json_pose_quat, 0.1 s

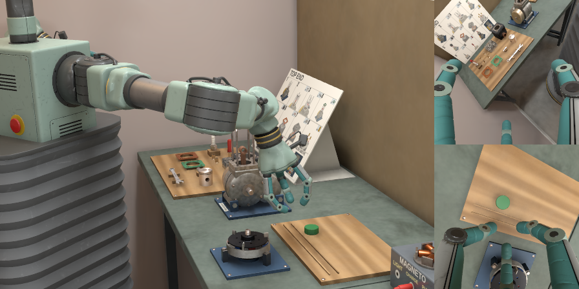R 280 -564 100, 19 -25 -95, -75 -66 3, 36, tips 0 -26 146, 23 13 146, -23 13 146. L 397 212 308, 30 -69 -66, -92 -40 0, 142, tips 0 82 147, 71 -41 147, -71 -41 147. Base. Camera -1007 -1310 669, 77 57 -28, 59 -81 -4
{"right": {"position": [0.280, -0.564, 0.100], "rotation": [0.077, 0.901, -0.402, 0.139], "gripper": 0.036, "thumb": [0.000, -0.026, 0.146], "index": [0.023, 0.013, 0.146], "middle": [-0.023, 0.013, 0.146]}, "left": {"position": [0.397, 0.212, 0.308], "rotation": [0.227, 0.763, -0.497, 0.344], "gripper": 0.142, "thumb": [0.000, 0.082, 0.147], "index": [0.071, -0.041, 0.147], "middle": [-0.071, -0.041, 0.147]}, "base": [0.000, 0.000, 0.000]}

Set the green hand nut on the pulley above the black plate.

{"right": {"position": [0.315, -0.570, 0.076], "rotation": [0.109, 0.915, -0.344, 0.182], "index": [0.022, 0.013, 0.146]}, "left": {"rotation": [0.227, 0.763, -0.497, 0.345]}}
